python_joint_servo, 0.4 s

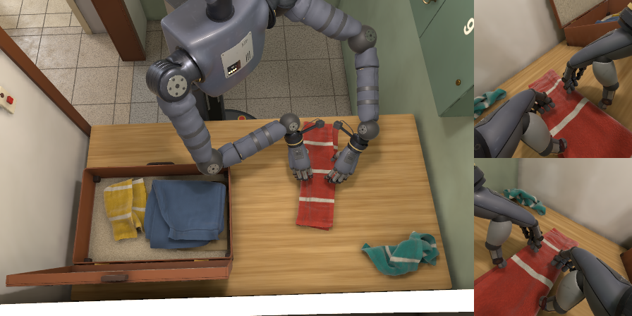R joints 30 8 -73 96 -10 -95 111, 460 35 54, 17 21 -96, 81 -58 2, 65, tips 15 7 124, 21 87 125, 4 87 125, -12 87 121, -27 90 109. L joints 60 35 -89 74 109 -42 -40, 528 95 54, -23 -13 -97, -45 89 -2, 65, tips 15 -7 124, 21 -86 125, 4 -86 125, -13 -87 122, -28 -89 109. Torso joints 798. Base. Camera 638 -463 1402, -27 23 -94, 68 73 -2
right.servo_j([0.525, 0.143, -1.274, 1.676, -0.169, -1.665, 1.930])
right.gripper.move(0.065)
right.move_thumb(0.015, 0.007, 0.124)
right.move_index(0.021, 0.087, 0.125)
right.move_middle(0.004, 0.087, 0.125)
right.move_ring(-0.012, 0.087, 0.121)
right.move_little(-0.027, 0.090, 0.109)
left.servo_j([1.052, 0.611, -1.552, 1.284, 1.903, -0.730, -0.694])
left.gripper.move(0.065)
left.move_thumb(0.015, -0.007, 0.124)
left.move_index(0.021, -0.086, 0.125)
left.move_middle(0.004, -0.086, 0.125)
left.move_ring(-0.013, -0.087, 0.122)
left.move_little(-0.028, -0.089, 0.109)
torso.move(0.798)
base.move(0.000, 0.000, 0.000)

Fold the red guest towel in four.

right.servo_j([0.508, 0.135, -1.281, 1.648, -0.207, -1.649, 1.970])
right.move_little(-0.027, 0.089, 0.109)
left.servo_j([1.025, 0.608, -1.537, 1.263, 1.914, -0.716, -0.713])
left.move_index(0.021, -0.087, 0.125)
